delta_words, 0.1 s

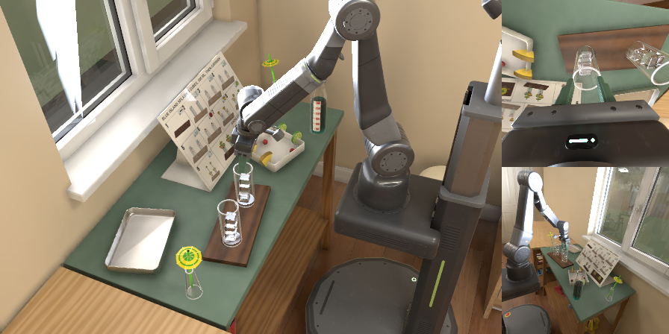R -84 1048 1176, -17 98 4, -24 0 -97, 43. Base. Camera 1220, -4 67 74, 100 6 0

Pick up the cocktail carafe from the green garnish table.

R right 7 up 14 away 7 tipaway 1 ccw 1 tipright 3 B500500500
